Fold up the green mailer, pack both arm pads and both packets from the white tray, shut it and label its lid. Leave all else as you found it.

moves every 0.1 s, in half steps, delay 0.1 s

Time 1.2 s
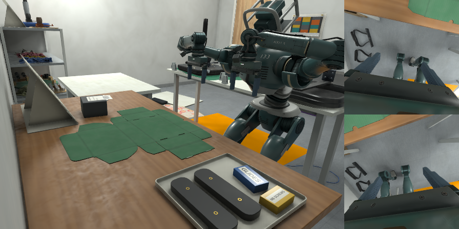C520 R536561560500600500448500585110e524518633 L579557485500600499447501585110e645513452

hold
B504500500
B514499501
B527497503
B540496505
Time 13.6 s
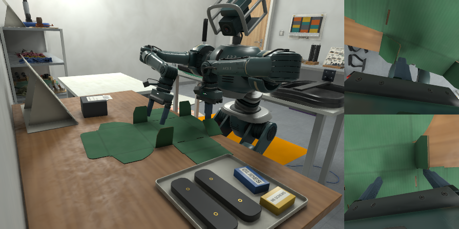C520 R485592490472594481443500582110e473530569 L544588482502600496444505583000e588522426

hold
L500500500
hold
hold
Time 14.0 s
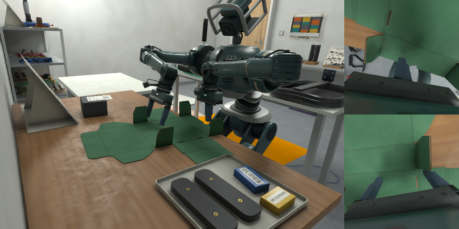C520 R485593490472594481443500582110e473530569 L544589482503600496444505583000e588522426

hold
hold
hold
R520504500
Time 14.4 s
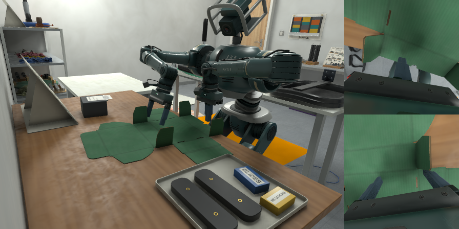C520 R485592490472594481443500582110e473530569 L544589482503600496444505583000e588522426

R538508498
R543510486
R534512477
R522518482
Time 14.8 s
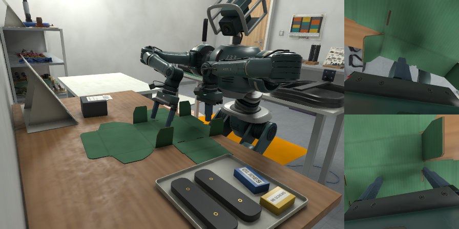C520 R492594488472594481443500582110e474531565 L544589482503600496444505583000e588522426

R509522491
R502516498
R498512498
R486512497500498498500
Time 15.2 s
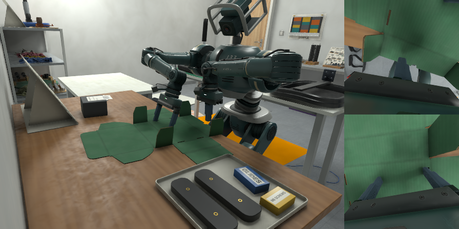C520 R494596486471594481444500583110e475532562 L544588482503600495444505583000e588522426

R471512495500494500500
R459512494498492500500
R457512496498494500500
R457512496498494500500
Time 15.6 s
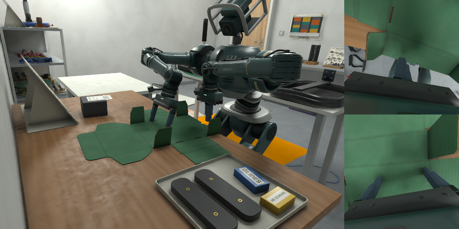C520 R489596485472594480440500580110e475532563 L545589482503600496444505583000e588522426

R460512498500492498500
R458512502500492498500
R458512504498494500500
R461512510498496500500
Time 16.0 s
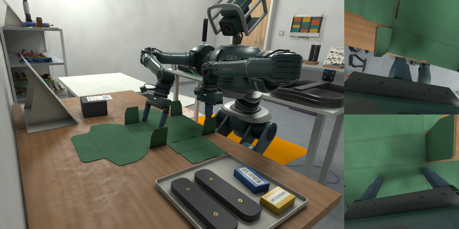C520 R481596485474594479437499577110e473533566 L545589482503600496444505583000e588522426

R463512514498496498500
R461512518500496500500
R465514517500496500500
R477512512
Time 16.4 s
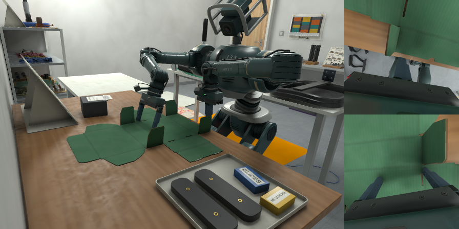C520 R475596488474594478434499575110e472533571 L545588482502600496444505583000e588522426

R489510507
R498498504500502498500
R508484503500504498500
R528480501498508500500
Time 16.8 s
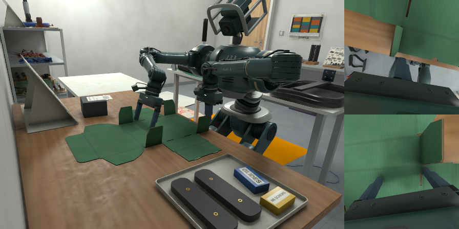C520 R473596489474594478434499576110e471533573 L544589482503600496444505583000e588522426

R544486502498512500500
R548492501500514500500
R542494500500512500500
R528498501500508500500 L500500500
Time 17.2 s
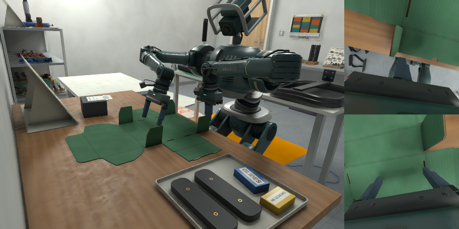C520 R482593489472594480441500581110e472531570 L544589482503600496444505583000e588522426

R514500501
hold
hold
hold
R512504495500502500500 L514500503
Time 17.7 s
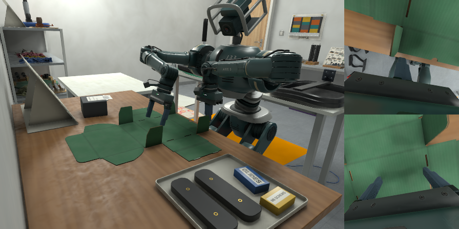C520 R485592489472594480443500582110e473530568 L544588482503600496444505583000e588522426

R525506490 L526500504
R531506487502502500500 L525500492
R529510487 L518500478
R517528490 L510500483
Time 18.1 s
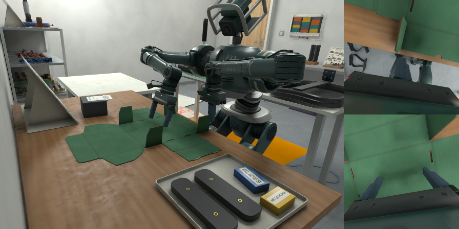C520 R489593487471594481444500583110e474531565 L548588481502600496444505583000e591522425

R506542497 L503502494
R500532500 L489504493
R500530500500500498500 L476506484
L474494482
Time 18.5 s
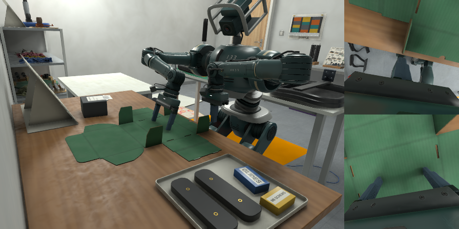C520 R492596486470594481445500583110e475532562 L549589479502600495444505583000e594523424

L476478484
L474470484e500480504
L470470481
L466474477
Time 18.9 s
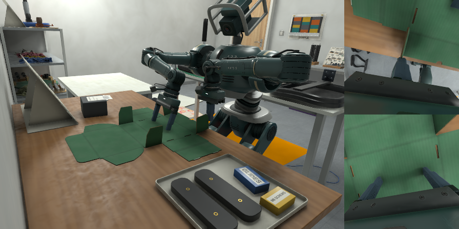C520 R491596486470593481445500583110e475533562 L545585476503600496444505583000e594521424

L461476474
L455482470
L453488468
L451498467
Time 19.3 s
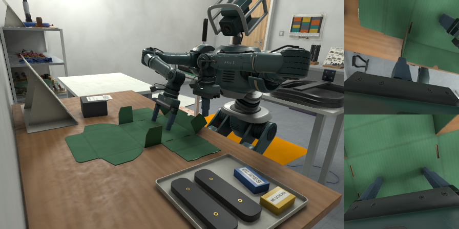C520 R491596486470593481445500584110e475533562 L538579471503600496444505583000e593519425

L451506467
L451516467
L453516468500498500512
L463486471504484504500e494492505
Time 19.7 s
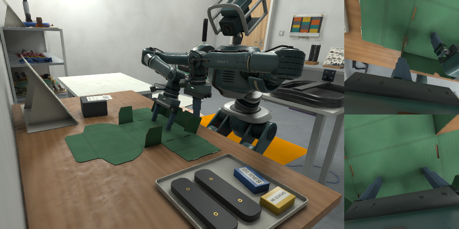C520 R491596486470593481445500584110e475533562 L528578465503600495444505582000e589520426

Re500506500 L467452471507466507528e508478503
L450452459505450506500e495480507
L429476446502438502526e467490513
L422494445502434500500e454494518
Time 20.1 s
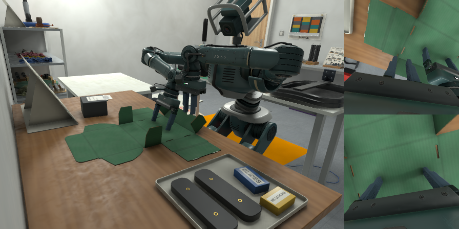C520 R491596486470593481445500584110e475532562 L520571458500600499426501567029e587517427

L427500449500432500521
L436504458500432500500
L445510467500430500517
L449512473500430500500
